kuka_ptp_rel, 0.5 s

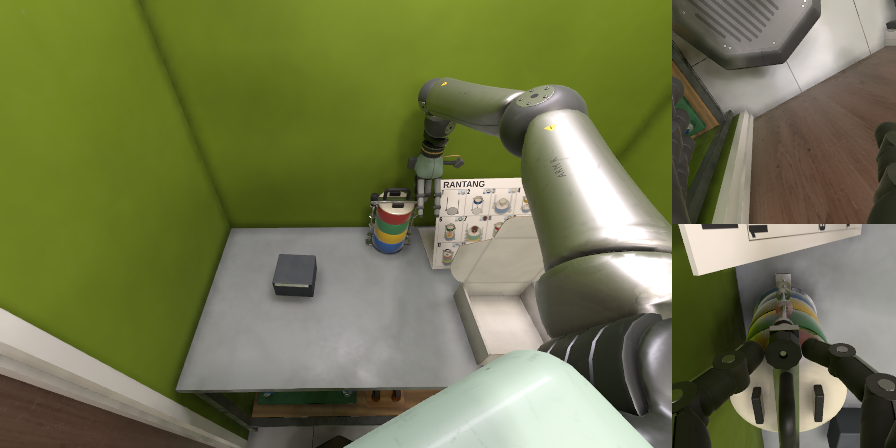R joints 101 42 -132 44 -71 30 -64, 620 -540 1051, 0 0 -100, -93 37 0, 26, tips 0 -23 144, 23 96 135, 0 20 146, -23 93 137. L joints -42 4 -8 127 0 -97 -45, 163 196 815, -22 0 -98, -56 82 12, 126, tips 0 76 145, 23 -74 147, 0 -74 147, -23 -74 147. Torso joints 869. Base. Head -24 46. Camera 127 -35 1597, 63 -28 -72, -41 -91 0

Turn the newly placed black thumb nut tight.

R: PTP_REL {A1 -0.51, A2 -0.54, A3 -0.12, A4 -1.22, A5 -0.21, A6 0.63, A7 -31.76}
R: GRIP(8.1)
R: SET_thumb({thumb_x 0.0, thumb_y 1.8, thumb_z 0.5})
R: SET_index({index_x 0.0, index_y 6.7, index_z -5.8})
R: SET_middle({middle_x 0.0, middle_y -1.2, middle_z 0.7})
R: SET_ring({ring_x 0.0, ring_y 6.9, ring_z -6.9})
L: PTP_REL {A1 0.04, A2 -0.02, A3 0.02, A4 -0.20, A5 0.00, A6 0.15, A7 -0.03}
SET_torso({t1 1.1})
